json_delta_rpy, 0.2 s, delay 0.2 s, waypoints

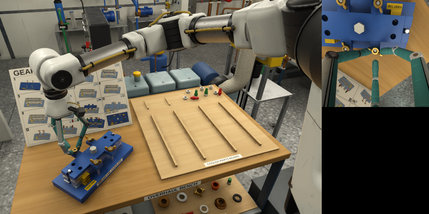R 594 -296 948, 0 0 -100, 77 64 0, 23, tips 0 -18 200, 16 9 199, -15 9 199. Base. Camera 244 213 1483, 9 -82 -56, -99 -12 1

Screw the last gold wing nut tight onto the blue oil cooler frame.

{"arm": {"position": {"x": -7.5, "y": -4.9, "z": 0.0}, "rotation": {"roll": 0.0, "pitch": 0.1, "yaw": -58.5}, "thumb": {"thumb_x": 0.0, "thumb_y": 0.2, "thumb_z": -0.6}, "index": {"index_x": -2.0, "index_y": 1.0, "index_z": 0.0}, "middle": {"middle_x": 0.0, "middle_y": 0.1, "middle_z": -0.1}}, "base": {"forward": -0.1, "left": 0.0, "turn_left": 0.0}}
